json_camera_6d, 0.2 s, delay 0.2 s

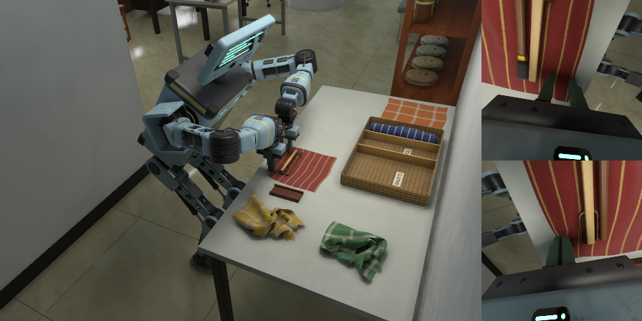R 129 30 1634, 7 80 60, 88 23 -41, 4. L 197 -50 1733, 7 80 60, -88 -23 41, 27. Base. Camera 1825, -7 -80 -60
{"right": {"position": [0.129, 0.030, 1.634], "rotation": [0.469, -0.552, 0.689, 0.881, 0.234, -0.412], "gripper": 0.004}, "left": {"position": [0.197, -0.050, 1.733], "rotation": [-0.469, 0.554, -0.688, -0.881, -0.235, 0.411], "gripper": 0.027}, "base": [0.000, 0.000, 0.000]}

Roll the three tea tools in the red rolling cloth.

{"right": {"position": [0.129, 0.031, 1.634], "rotation": [0.470, -0.551, 0.690, 0.880, 0.234, -0.413], "gripper": 0.006}, "left": {"position": [0.197, -0.048, 1.735], "rotation": [-0.468, 0.556, -0.687, -0.882, -0.244, 0.403], "gripper": 0.022}, "base": [0.000, 0.000, 0.000]}
